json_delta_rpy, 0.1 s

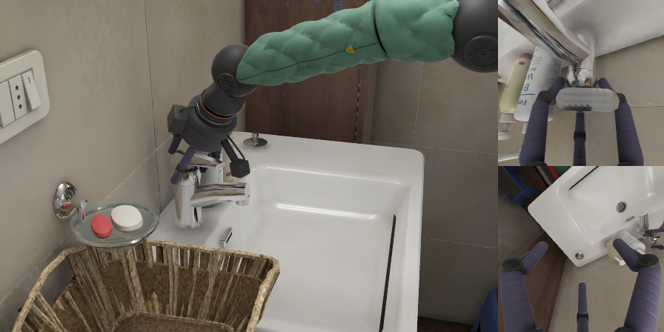R 607 -179 357, 0 0 -100, 0 100 0, 102. L 838 55 117, 50 -29 -82, 8 96 -29, 60. Camera 466 953 574, 24 -87 -43, -96 -27 -1

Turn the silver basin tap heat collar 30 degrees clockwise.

{"left": {"position": {"x": -0.2, "y": -0.3, "z": 0.2}, "grip": 0.75}}
